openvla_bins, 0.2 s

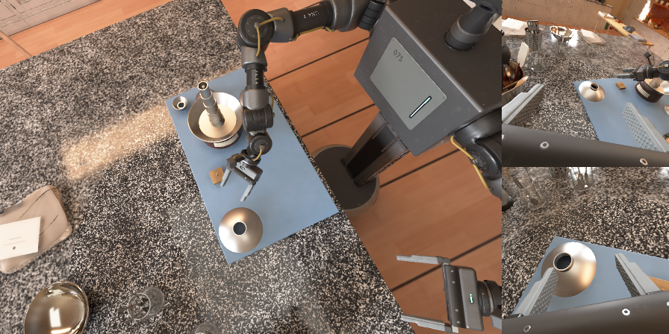R -60 82 866, -41 80 44, -79 -55 26, 81. L 340 265 544, -89 5 46, 7 -97 25, 110. Camera 1031, -8 -32 -94

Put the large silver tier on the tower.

138 162 139 121 123 129 188 128 128 128 128 128 128 255
